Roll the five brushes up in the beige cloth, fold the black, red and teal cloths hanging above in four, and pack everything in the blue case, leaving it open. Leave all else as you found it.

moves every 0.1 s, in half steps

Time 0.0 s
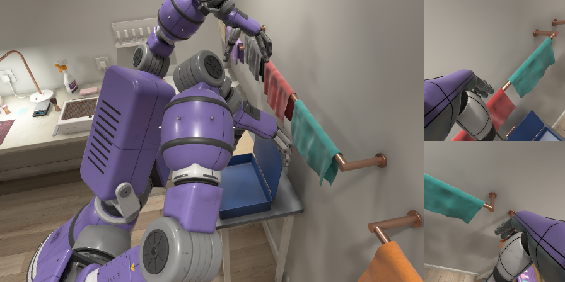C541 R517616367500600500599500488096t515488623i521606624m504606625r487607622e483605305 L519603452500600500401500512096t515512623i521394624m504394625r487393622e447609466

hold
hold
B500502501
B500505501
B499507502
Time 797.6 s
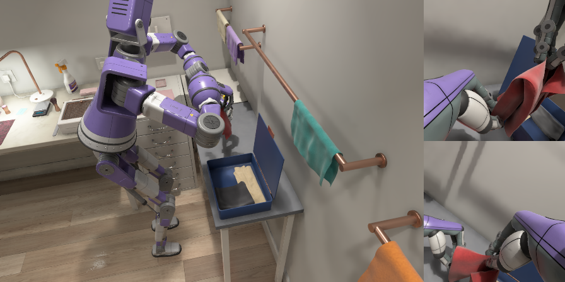C541 R502694526500600500597500525000t514538625i522551626m503552626r488547622e488663446 L501724535489558419401500513000t515464625i522450626m504450626r487452622e446661631

Lt500496499m500502499
Lt501490497i499506498m500504498
Lt501486496i499509497m501505498
Lm501505498
hold
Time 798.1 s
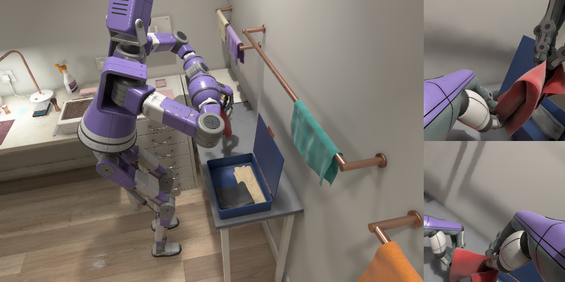C541 R502694526500600500597500525000t514538625i522551626m503552626r488547622e488663446 L501724535489558419401500513000t515464626i522450626m504451627r488453622e446661631

hold
L501500498
hold
L499500497
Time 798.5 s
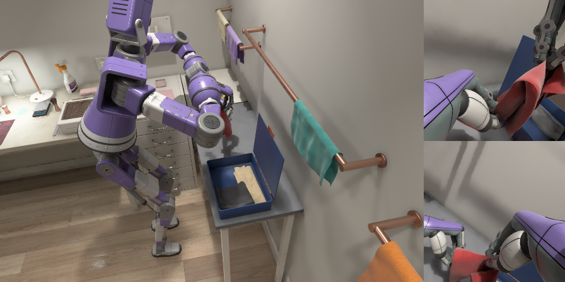C541 R502694526500600500597500525000t514538625i522551626m503552626r488547622e488663446 L501724535489558419401500513000t515464626i522450626m504451627r488453622e446661631

L499500497
L499500496
hold
L501502496
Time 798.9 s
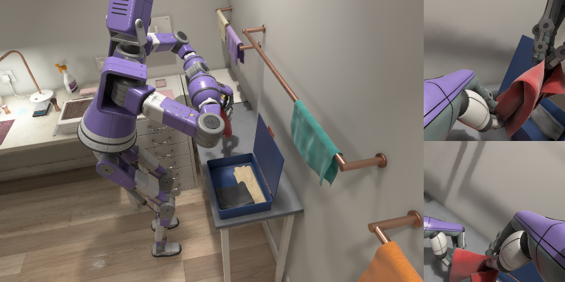C541 R502694526500600500597500525000t514538625i522551626m503552626r488547622e488663446 L501724534489558419401500513000t515464626i522450626m504451627r488453622e447661630

hold
L499500497
L499500497
hold
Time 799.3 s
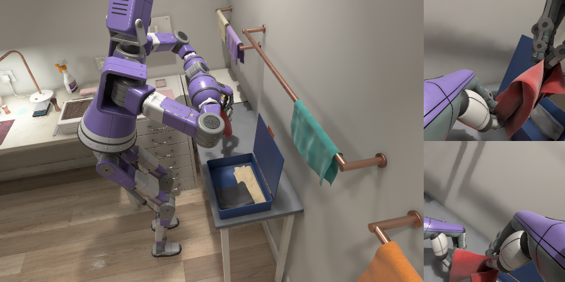C541 R502694526500600500597500525000t514538625i522551626m503552626r488547622e488663446 L501724534489558419401500513000t515464626i522450626m504451627r488453622e447661630

hold
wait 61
Ri498492497
hold
hold
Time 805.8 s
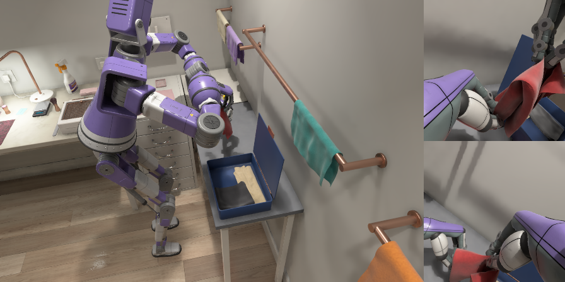C541 R502694526500600500597500525000t514539625i521552626m503552626r488547622e488663446 L501724534489558419401500513000t515464626i522450626m504451627r488453622e448661630

hold
hold
hold
hold
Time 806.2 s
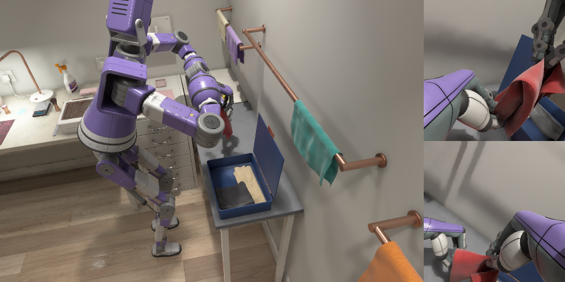C541 R502694526500600500597500525000t514539625i521552626m503552626r488547622e488663446 L501724534489558419401500513000t515464626i522450626m504451627r488453622e448661630

hold
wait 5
L501498503
L502496507502502501500
L503492514504506501500
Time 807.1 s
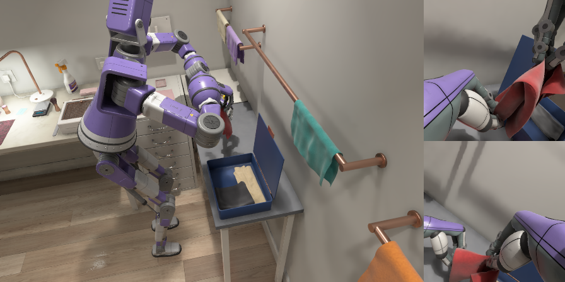C541 R502694526500600500597500525000t514539625i521552626m503552626r488547622e488663446 L501724534488558419401500514000t515464626i522450626m504451627r488453622e447660630

L506488519506512502500
L509484527508514501500
L510482531510516502500
L509480533510518502500
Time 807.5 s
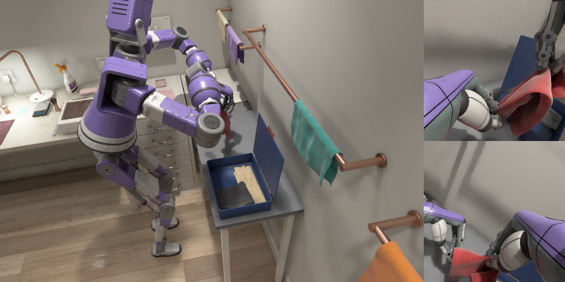C541 R502694526500600500597500525000t514539625i521552626m503552626r488547622e488663446 L503721540480563425403498524000t515464626i522450626m504451627r488453622e447656632

L510480531512518502500
L509478527515518501500e513458500
L510474525515518499500e518448498
L507470517518516496500e521440495
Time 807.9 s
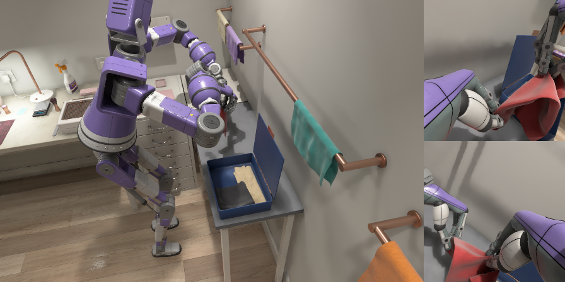C541 R502694526500600500597500525000t514539625i521552626m503552626r488547622e488663446 L504716546471569434407495536000t515464626i522450626m504451627r488453622e449648633

L504470512524516494500
L505464510526516492500
L505466508526514492500
L504470508524512494500e516438485
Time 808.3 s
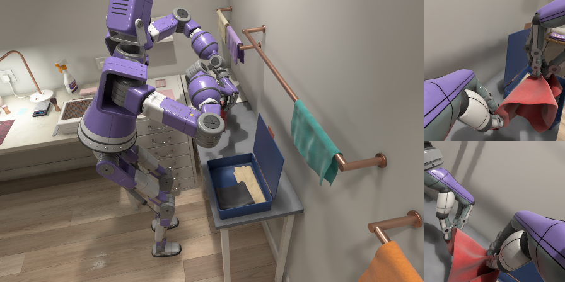C541 R502694526500600500597500525000t514539625i521552626m503552626r488547622e488663446 L505711548469580448410493543000t515464626i522450626m504451627r488453622e454634630

L502474505521510495500e508458490
L502482505514508497500
L501488503508506496500
L500496500
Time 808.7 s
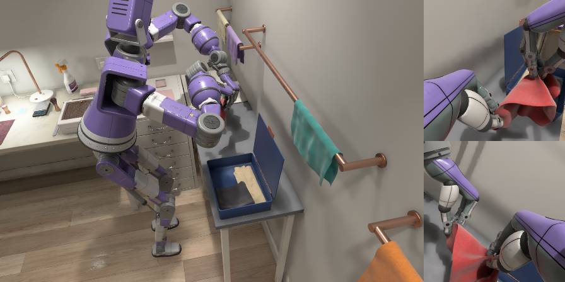C541 R502694526500600500597500525000t514539625i521552626m503552626r488547622e488663446 L506707550470586459412492548000t515464626i522450626m504451627r488453622e455628629

Lm500505497
L500500500502500501500
L500500500
hold
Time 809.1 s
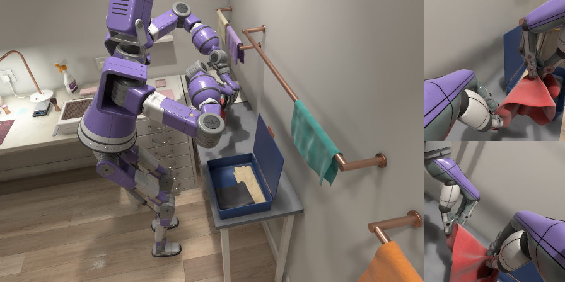C541 R502694526500600500597500525000t514539625i521552626m503552626r488547622e488663446 L505707550469586460413491548000t515464626i522450626m504451626r488453622e455627628

hold
Rt502511497i500494498m501498499r500502500
Rt502501499i500504500m500506500r499509501
Rt501486500i500518501m500514500r499519501
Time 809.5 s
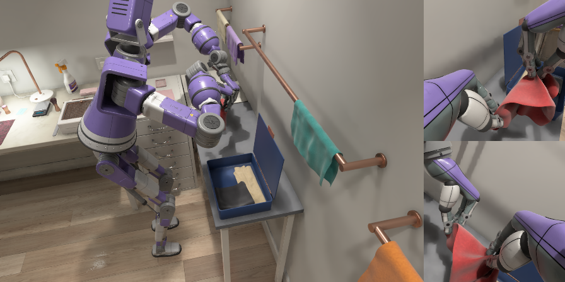C541 R502694526500600500597500525000t514539625i522553626m504554626r487550622e488663446 L505707550469586460413491548000t515464626i522450626m503451626r488453622e455627628

Rt501479500i499523500m500517500r499530501
Rt500480500i500519499m501515500r501520499
Rt500490499m500511499
hold
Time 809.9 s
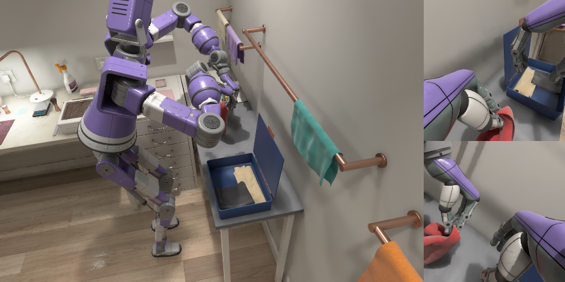C541 R502694526500600500597500525042t515518624i521576626m504575625r488576622e488663446 L506707550469586460413491548000t515464626i522450626m504451626r488453622e455627628

Rm500503500
hold
hold
hold
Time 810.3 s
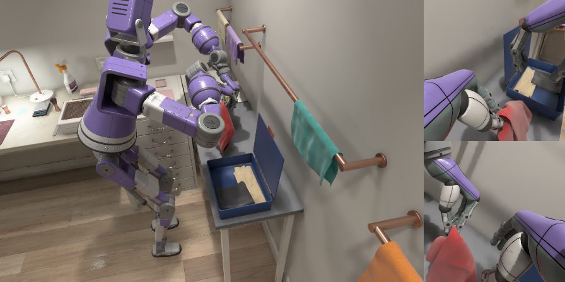C541 R502694526500600500597500525044t515518624i521576625m504576625r488576622e488663446 L506707550469586460413491548000t515464626i522450626m504451626r488453622e455627628

hold
hold
hold
hold
